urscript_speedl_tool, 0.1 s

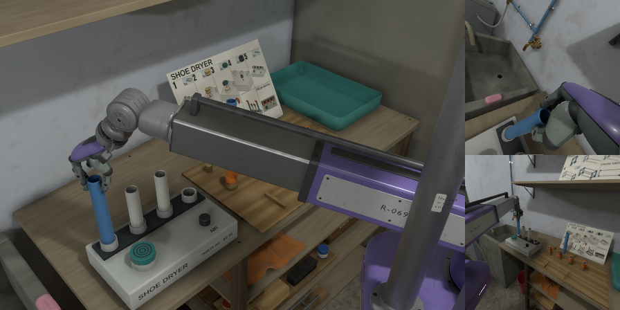R -306 644 760, 1 100 1, -96 1 29, 25, tips 15 24 122, 24 64 123, 6 64 123, -8 28 64, -17 31 56. Base. Camera 918, 0 60 80, 100 0 0

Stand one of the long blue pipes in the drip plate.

speedl(in_tool([0.000, 0.000, 0.000, 0.00, 0.00, 0.00]), a=5)
rq_move(185)
set_thumb([0.000, 0.000, 0.000])
set_index([0.000, 0.000, 0.000])
set_middle([0.000, 0.000, 0.000])
set_ring([0.000, 0.000, 0.000])
set_little([0.000, 0.000, 0.000])
set_base([0.000, 0.000, 0.00])
